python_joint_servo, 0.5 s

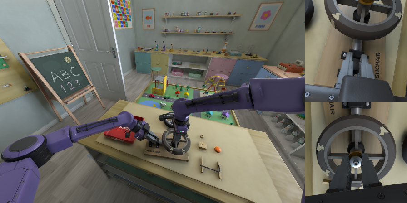R joints 151 13 24 111 -14 -58 143, 459 -151 117, 0 0 -100, 100 -1 0, 22. L joints 87 35 82 94 -39 -57 -45, 483 -33 67, -14 -72 -68, -98 20 -1, 15. Torso joints 611. Base. Camera 134 -4 602, 80 -4 -60, -5 -100 0
right.servo_j([2.631, 0.229, 0.418, 1.940, -0.251, -1.013, 2.489])
right.gripper.move(0.022)
left.servo_j([1.511, 0.604, 1.432, 1.645, -0.678, -0.997, -0.780])
left.gripper.move(0.015)
torso.move(0.611)
base.move(0.000, 0.000, 0.000)

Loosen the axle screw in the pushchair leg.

right.servo_j([2.485, 0.464, 0.621, 1.934, -0.528, -1.198, 1.729])
right.gripper.move(0.000)
left.servo_j([1.504, 0.593, 1.420, 1.633, -0.686, -1.000, -0.780])
left.gripper.move(0.014)
torso.move(0.610)
